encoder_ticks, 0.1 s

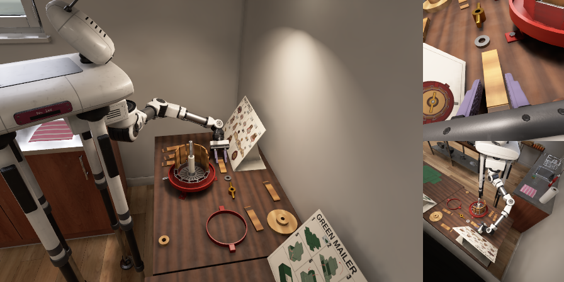R joints -43 80 111 76 39 73 105, 718 -102 802, -40 -69 -60, -86 51 0, 40. Torso joints 670. Base. Camera -54 -949 1730, 52 64 -57, 78 -63 2
1554,2959,3308,2918,2488,2874,3246,40,670,0,0,2048

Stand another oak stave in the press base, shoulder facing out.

1554,2959,3308,2918,2488,2874,3246,0,670,0,0,2048
